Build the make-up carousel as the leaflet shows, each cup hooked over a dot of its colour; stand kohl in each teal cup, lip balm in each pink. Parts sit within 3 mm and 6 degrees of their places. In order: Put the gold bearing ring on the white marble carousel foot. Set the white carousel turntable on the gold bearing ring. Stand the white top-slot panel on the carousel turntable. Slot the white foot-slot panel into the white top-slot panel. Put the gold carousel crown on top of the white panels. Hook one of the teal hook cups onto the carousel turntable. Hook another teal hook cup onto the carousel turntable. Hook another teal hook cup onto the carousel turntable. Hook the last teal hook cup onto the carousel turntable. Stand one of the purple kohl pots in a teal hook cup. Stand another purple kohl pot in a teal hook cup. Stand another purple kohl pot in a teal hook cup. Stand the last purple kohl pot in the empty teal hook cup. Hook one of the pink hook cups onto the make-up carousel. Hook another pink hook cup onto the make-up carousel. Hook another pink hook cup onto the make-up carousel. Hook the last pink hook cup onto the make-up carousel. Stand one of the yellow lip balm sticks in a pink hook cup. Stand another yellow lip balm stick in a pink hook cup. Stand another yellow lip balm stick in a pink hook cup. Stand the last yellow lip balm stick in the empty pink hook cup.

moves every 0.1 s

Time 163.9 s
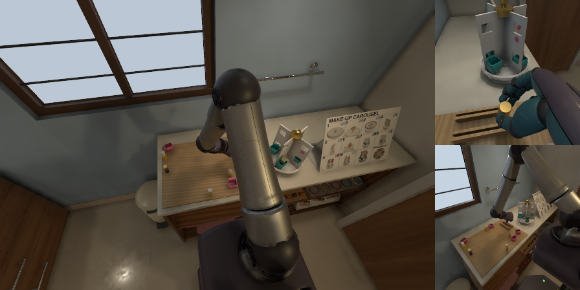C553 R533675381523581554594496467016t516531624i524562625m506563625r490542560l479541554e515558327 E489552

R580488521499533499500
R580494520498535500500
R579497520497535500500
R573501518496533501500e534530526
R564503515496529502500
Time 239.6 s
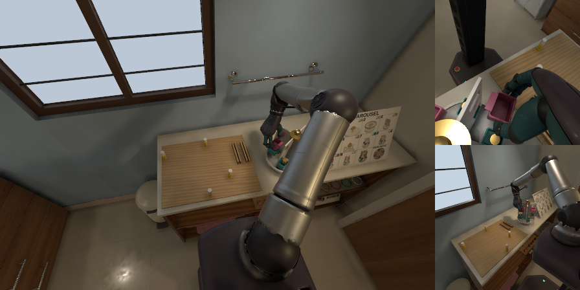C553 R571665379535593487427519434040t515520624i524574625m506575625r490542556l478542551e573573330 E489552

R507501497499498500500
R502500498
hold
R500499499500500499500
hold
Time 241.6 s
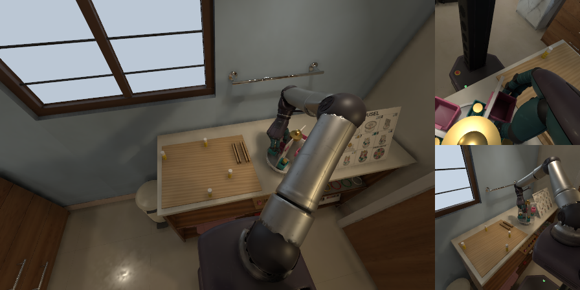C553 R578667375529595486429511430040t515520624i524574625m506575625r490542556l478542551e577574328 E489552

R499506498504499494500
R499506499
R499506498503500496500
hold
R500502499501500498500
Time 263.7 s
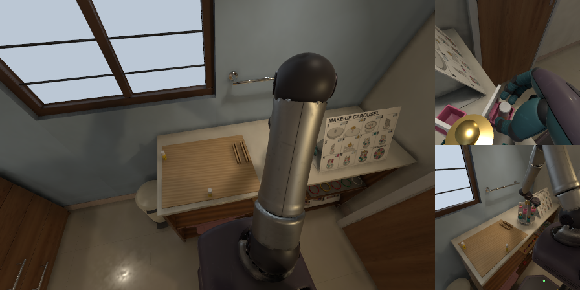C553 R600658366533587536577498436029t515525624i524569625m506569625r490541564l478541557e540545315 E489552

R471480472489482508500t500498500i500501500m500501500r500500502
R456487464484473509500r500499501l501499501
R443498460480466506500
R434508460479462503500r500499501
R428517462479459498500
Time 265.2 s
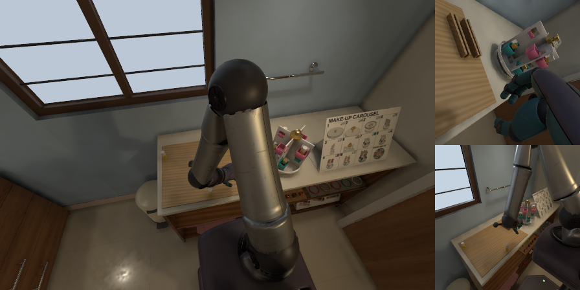C553 R518677334534594492562484577032t515523624i524570625m506570625r490540566l479539559e509547312 E489552

R427529492492465485500
R441525493496470488500
R456520495498476491500
R471513497500484495500
R485507498501491498500
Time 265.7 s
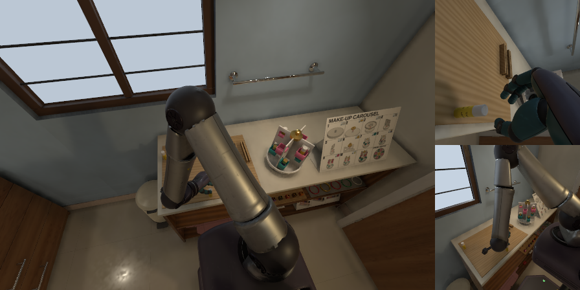C553 R495686333552586503524483596032t515523624i524570625m506570625r490540566l479539559e489561315 E489552

hold
hold
hold
R501500500500500500500
hold
R502505500t500502500i500499500
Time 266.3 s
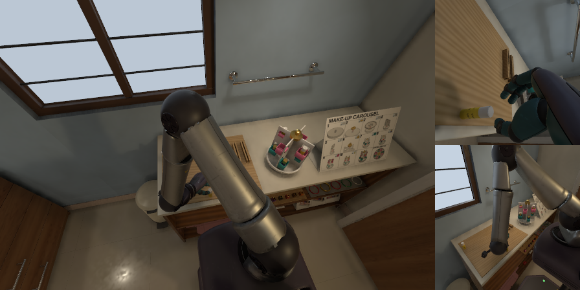C553 R493687333552585505520482596032t515523624i524570625m506570625r490540566l479539559e487563315 E489552

R503513499499500500500t500506499i499497500m500498500r500500498l500500498
R504522499t500501500i500499500m500500501r501500500l500501500
R503527499t500504500i500498500m500498500r500500499l500500499
R502524500t500508501i500490500m500491500r500500501l500500501
R502515499t500510500i500489500m500488500
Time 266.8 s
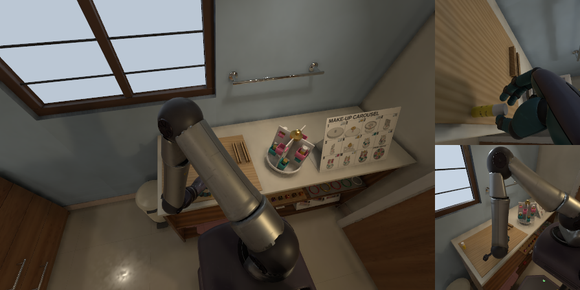C553 R494695333552585504520483596018t515531624i524563626m506564625r490540566l479539559e484569318 E489552

Rt500501500i500499500m500499500
Rt501504498i499499499m500500499r500500499l500500499
R501501499t502506498r500500497l501500497
Ri499496499m500497499
Rt501505499r500500497l501501497
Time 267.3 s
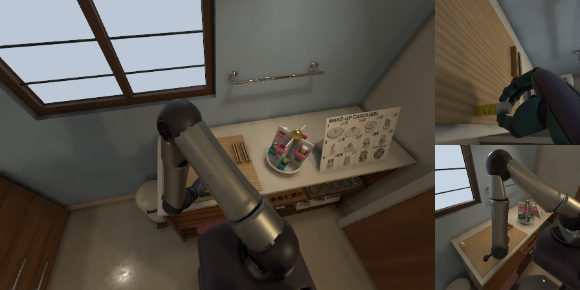C553 R494696333552585504520483596015t515533624i523562625m506563625r490540563l479539557e483571318 E489552

Rm500497499r500500497
Rl500500498
Rr500500497l500500498
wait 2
R502500500r500501498l500501499
hold
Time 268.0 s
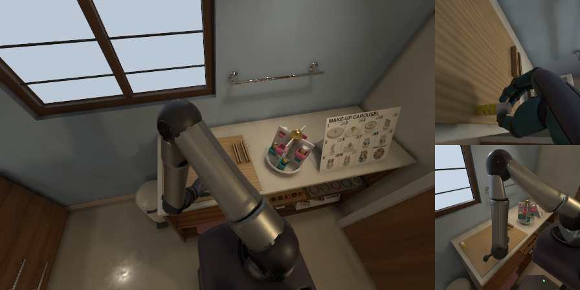C553 R494696333552585504520483596015t515532624i523562625m506562625r490540558l479541553e483571318 E489552

hold
Rr500502499
R502499499
hold
hold
R506493502501502500500
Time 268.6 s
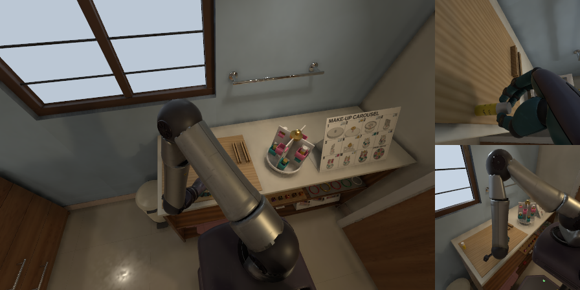C553 R494696333552585504520483596015t515532624i523562625m506562625r490542557l478541553e483571318 E489552

R512485506501505500500
R523475512501508500500
R533467518501510500500
R545461524501509500500
R553456528501508499500
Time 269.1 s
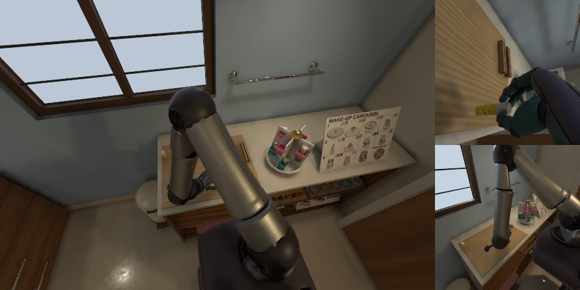C553 R503687338552585500530482594015t515532624i523562625m506562625r490542557l478541553e492562318 E489552

R560454530
R563453531500504498500
R565453530500503498500
R566453529499503498500
R566452528498503499500
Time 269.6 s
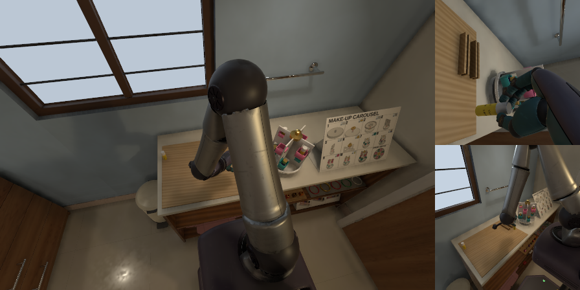C553 R525671349553584497535481592015t515532624i523562625m506562625r490542557l478541553e514545310 E489552

R567453527497504500500
R568455528498504500500
R570459530498505500500
R571466532499505500500
R571474534500506500500
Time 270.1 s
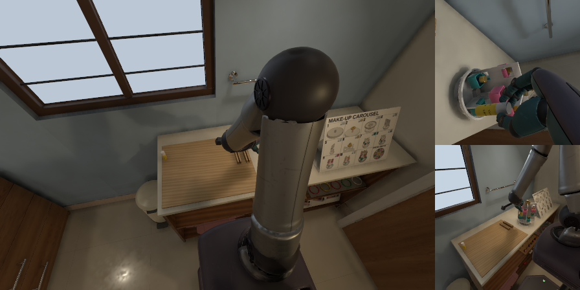C553 R554652362553584490541485590015t515532624i523562625m506562625r490542557l478541553e529535297 E489552

R566485533501506500500
R558493530502505499500
R545500524502504499500
R533503518502503499500
R520503510
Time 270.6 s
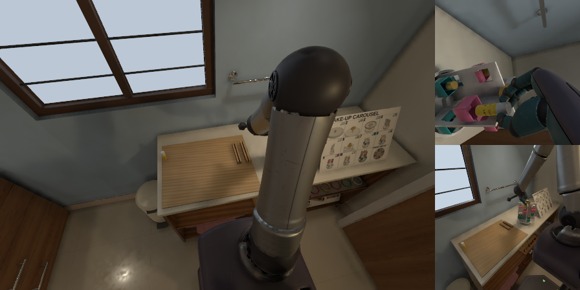C553 R576649373553584487547484587015t515532624i523562625m506562625r490542557l478541553e534537302 E489552

hold
hold
hold
hold
Rt499505499l500500499
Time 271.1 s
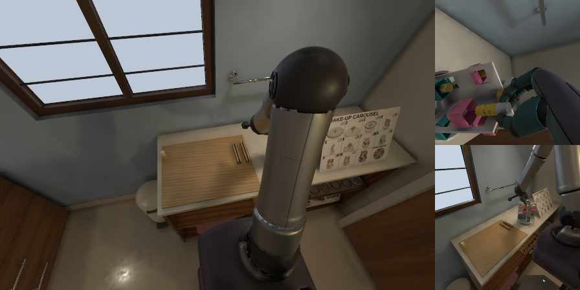C553 R578649375553584488547483586015t515532624i523562625m506562625r490542557l478541553e535538303 E489552

hold
R500499499
hold
hold
R500503499500500504500t501506498m500497499
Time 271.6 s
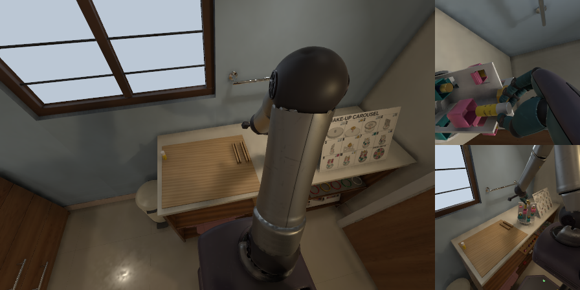C553 R578649375553584488547483586015t514532624i523562625m506562625r490543557l478541552e535538303 E489552

R501507498500500506500
R501513498500500507500
R501517498
R501519498
R501520499
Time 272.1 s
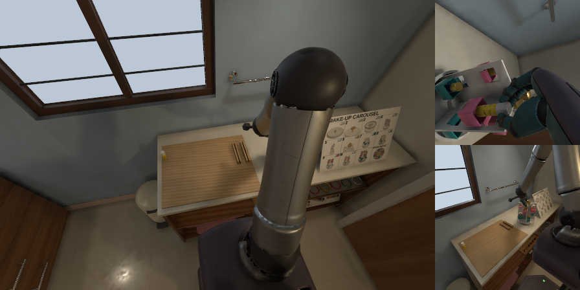C553 R578655374547587487548487587014t515532624i523562625m506562625r490543557l478541552e536539305 E489552

R501519498
R500517499
R500511499
R500506499
hold
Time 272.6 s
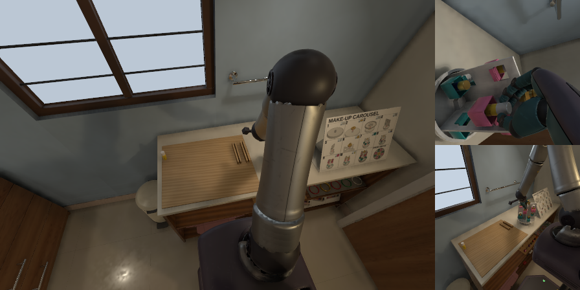C553 R578660374547587487548486586014t515532624i523562625m506562625r490543557l478541552e536542310 E489552

hold
hold
R500498499
R501497499t502506499
hold
R502498499
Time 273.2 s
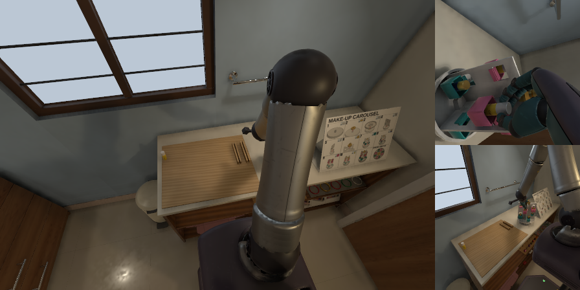C553 R578660374547587487548486586014t515532624i523562625m506562624r490543557l478541552e536542310 E489552

R502500499
R502501499
R501502499
hold
hold
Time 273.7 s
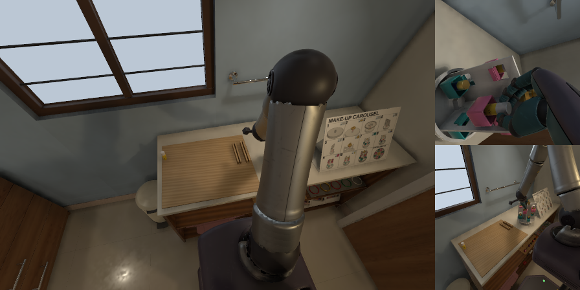C553 R578661374547587487548486586014t516532624i523562625m506562624r490543557l478541552e536542310 E489552

hold
Rt500503500i500498500m500499500
R501500499500499500500t500499500i500499500m500499500
Rt500498500i500502500m500502500
R501500498t500496500i500504500m500504500
Rt500494500i500507500m500508500r500500502l500500502
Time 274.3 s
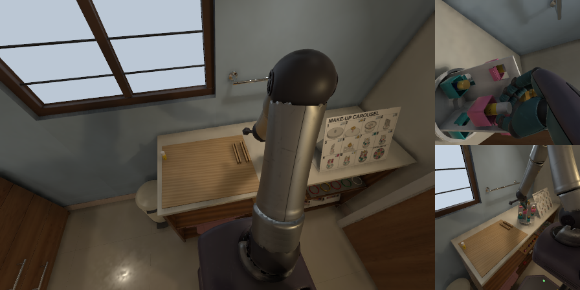C553 R579661374547587488548487587020t515529624i523565626m506565625r490543557l478541552e536542310 E489552

Rt500494500m500505500r500500503l500500503
Rr499500504l500499503
Rr500498506l501498503
R500495500m500501501r500497504l501498503
R499488500r500498503l501499504
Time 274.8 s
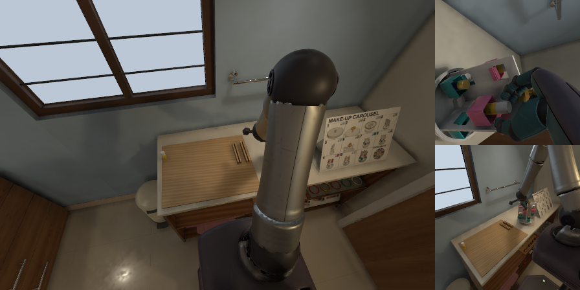C553 R579660374547587488548486587030t515524624i524569626m506569625r490540564l479539557e536542310 E489552

R490482500501499501500r500500502
R474480500501499503500
R454483501501499505500t500499500i500501500m500501500
R435487502502499507500
R422492502502499510500
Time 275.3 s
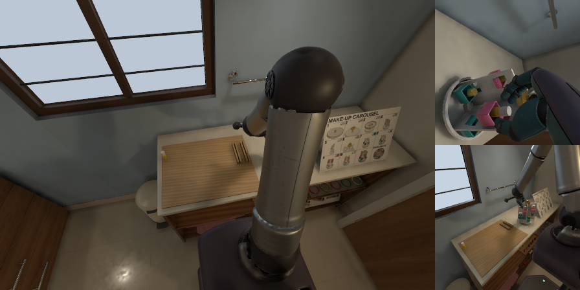C553 R563654375542590490547487587032t515524624i524570626m506570626r490540566l479539559e534538304 E489552

R415497502502499512500
R413503502502498515500
R413508503503498516500
R414514503503498518500
R415519504503498519500
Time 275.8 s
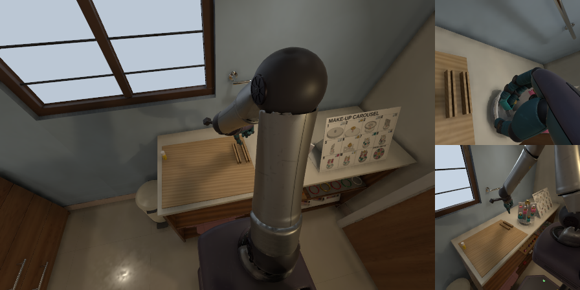C553 R528657377523597494547494588032t515523624i524570626m506571626r490540566l479539559e528538303 E489552

R416523504503498520500
R416525504504498521500
R417526504505498521500
R417526504506498521500
R418526505507498521500
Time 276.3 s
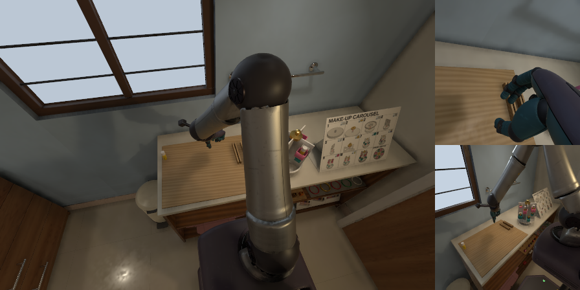C553 R497666379499600500546500589032t515523624i524570626m506571626r490540566l479539559e521544311 E489552

R418527505508497522500
R418527505510496522500
R418528505510496522500
R417527505510496520500
R417527506509496518500
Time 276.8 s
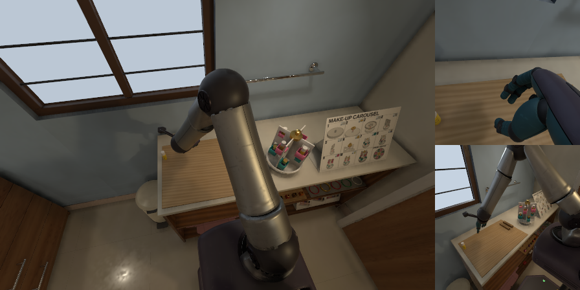C553 R459678383468594512541502591032t515523624i524570626m506571626r490540566l479539559e506554319 E489552

R421524507508496515500
R428521507507497512500
R440517506506497509500
R454512505504498506500
R469508503503499504500
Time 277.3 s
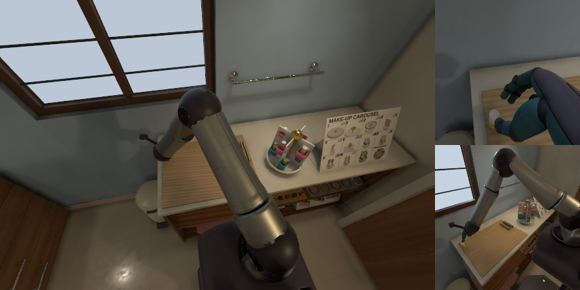C553 R433686385455587518536500593032t515523624i524570626m506571626r490540566l479539559e494569325 E489552

hold
hold
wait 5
R502498500
hold
hold
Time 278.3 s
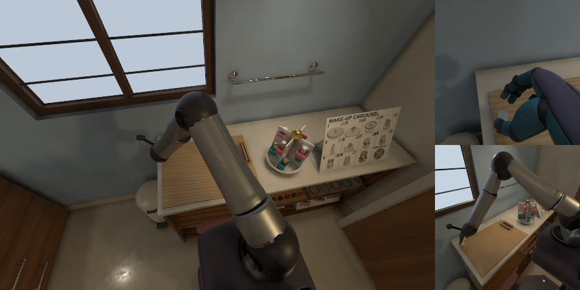C553 R430686386453587519536500593032t515523624i524570626m506571626r490540566l479539559e492571326 E489552

R502509500t500503499i500498499m500498499
R502519501t500507499i500496499m500496499r500500498l500501498
R502528501499500500500t500502500i500499500m500498500r499500500l500501500
R502528501t500504500i500498500m500498500r500500499l500500499
R502520500t500507501i500492501m500491501r500500501l500500501
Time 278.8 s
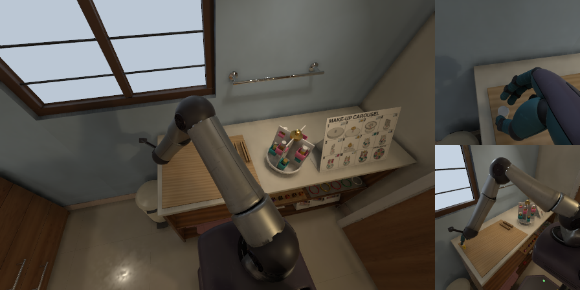C553 R430693386454587518536500593025t515527624i524568625m506568625r490540565l479540559e490577328 E489552

Rt500501500i500498500m500499500
Rt500504499i500497499m500497499r500500499l501500500
Rt500499500i500496500m500496500r500500501l500500501
R501500499t500505499i500496499m500495499r500500499l501500500
Rt501507499i499495500m500495499r500500497l500500498
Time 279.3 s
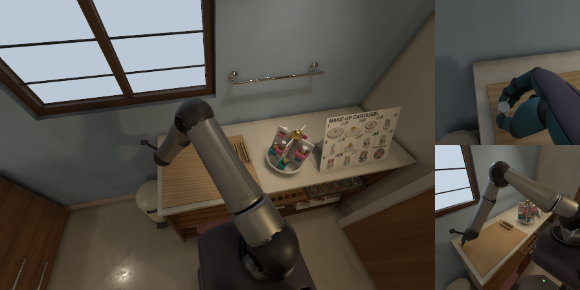C553 R430696387453587518537500593016t515530624i524561626m506561626r490540566l479539559e489579329 E489552

Rt501509498i499498499m500498499r500500497
Rr500500497l500500497
Rt500507498i500497499r500500497l501501498
Rm500497499l501501498
R505496500500501500500r500500497l500501498
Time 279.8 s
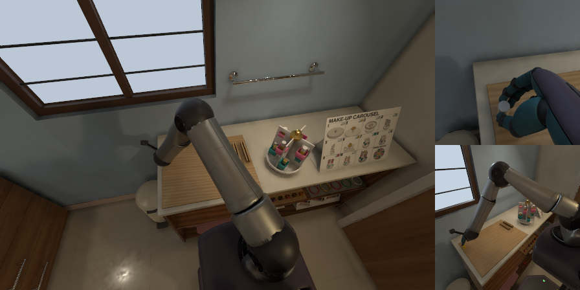C553 R430696387454587518536500593014t515533624i524562625m506561625r490540561l479540555e489579329 E489552

R512491501499502500500
R524484503499504500500r500501498l500500498
R538477504498505500500
R553470505498506500500
R566464505498506500500r499501499l500501499
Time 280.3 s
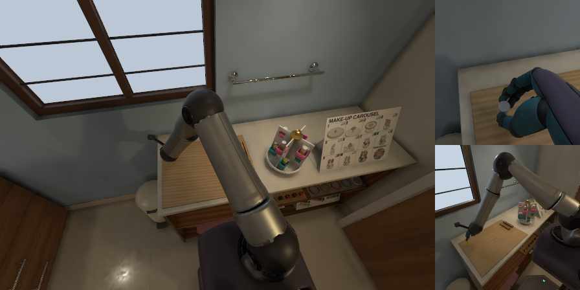C553 R443689388455587519542502591014t515533624i524562625m506562625r490541558l479540553e495572328 E489552

R574460505499505500500
R577458504500504500500
R579457504500504500500
R579457503501503500500
R579456502501503500500
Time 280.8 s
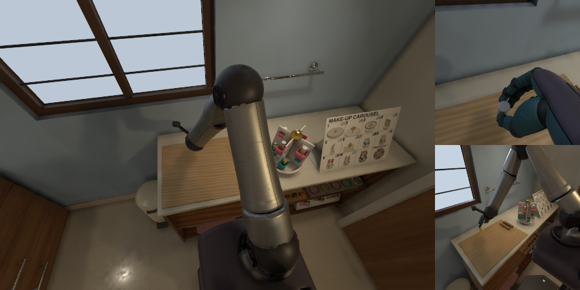C553 R470674390456587521547502588014t515533624i524562625m506562625r490542557l478541552e514554322 E489552

R579457501502502500500
R579457501502502500500
R579457500502502500500
R579458500502502500500
R580459499502502500500
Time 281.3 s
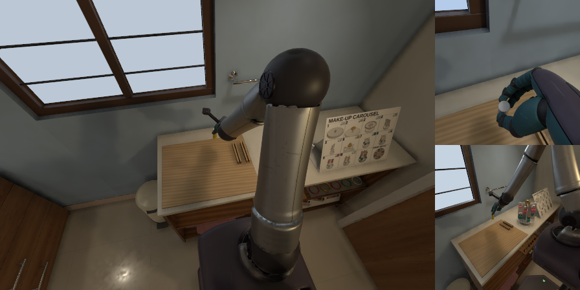C553 R501657391456586525549500587014t515533624i524562625m506562625r490542557l478541552e533541308 E489552

R581460499502502500500
R582461498502503499500
R581463497502504499500
R580465496502504499500
R580467495502505499500
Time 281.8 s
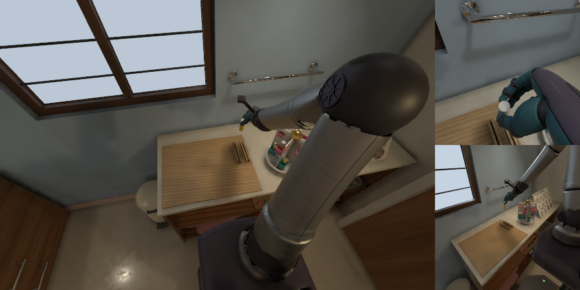C553 R535640391458586529553497585014t515533624i524562625m506562625r490542557l478541552e549535292 E489552

R582468494501505499500
R584468493501506498500
R585470492501507498500
R586472491501508498500
R586476490501508498500
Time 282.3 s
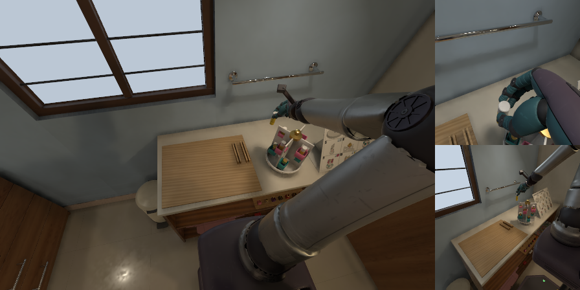C553 R569629389463586534560495579014t515533624i524562625m506562625r490542557l478541552e562535278 E489552

R586483490501509498500t501506499i499496499
R587491491500509498500
R583507493500509499500
R576527497499508501500
R561545500500507502500
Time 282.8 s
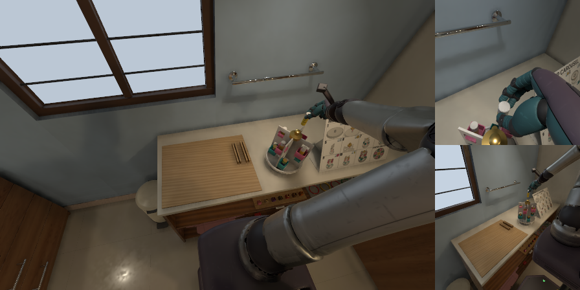C553 R602630387468587538569494572014t515532624i524561625m506561625r490542557l478541552e575540274 E489552

R541556503499505503500
R522555504500503503500
R508547504500501503500
R501533503500501502500
R499518501
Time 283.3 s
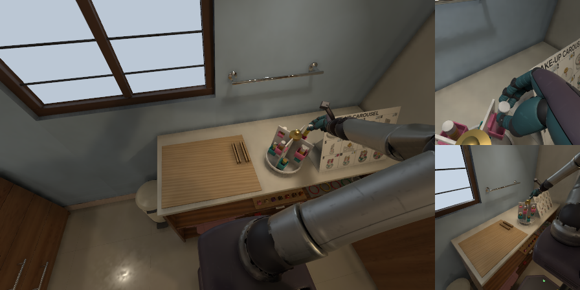C553 R610649388465585539572498570014t515532624i524561625m506561625r490542557l478541552e591552280 E489552

hold
hold
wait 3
R498500499
R497500499
hold
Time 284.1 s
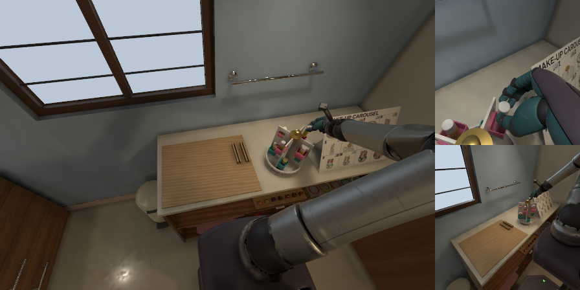C553 R609650388465585539572498569014t515532624i524561625m506561625r490542557l478541552e592553281 E489552

hold
hold
R498503500498500500500
R497508501496500499500
R497513502
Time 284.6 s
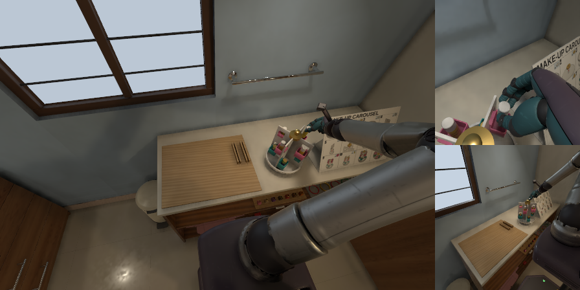C553 R609651389465586537572499569014t515532624i524561625m506561625r490542557l478541552e591552282 E489552

R498515501
R499517500
R500517499
R499516499
R499515499
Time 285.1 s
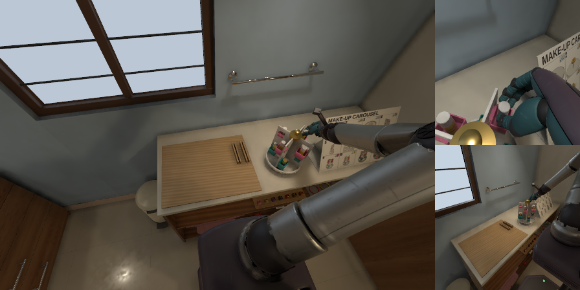C553 R609658389466587536572500569014t515532624i524561625m506561625r490542557l478541552e592555286 E489552

R499510499
hold
R499501499
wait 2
R499500499500499500500t501503499i500498499m500499499
R499500499500498500500t500499500i500499500m500499500
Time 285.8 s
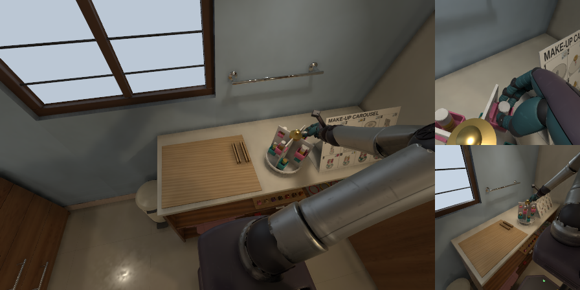C553 R609661389466587535572500570015t516532624i524562625m506561625r490542557l478541552e594557287 E489552

Rt500498500i500502500m500502500
Rt500496500i500505500m500505500
Rt500493500i500508500m500509500r500500502l500500502
Rm500507500l500499504
Ri500503500m500503500r500499506
